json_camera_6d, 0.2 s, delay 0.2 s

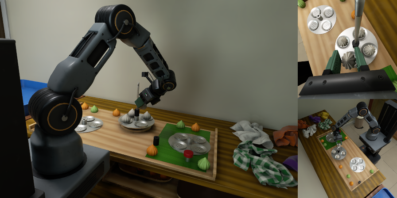R -36 17 957, -62 51 60, 59 -20 78, 37. Base. Camera 466, 7 -95 -30
{"arm": {"position": [-0.036, 0.017, 0.957], "rotation": [-0.524, -0.834, 0.177, 0.587, -0.203, 0.784], "gripper": 0.037}, "base": [0.000, 0.000, 0.000]}

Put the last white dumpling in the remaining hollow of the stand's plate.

{"arm": {"position": [-0.040, 0.081, 0.977], "rotation": [-0.525, -0.832, 0.179, 0.589, -0.204, 0.782], "gripper": 0.036}, "base": [0.000, 0.000, 0.000]}
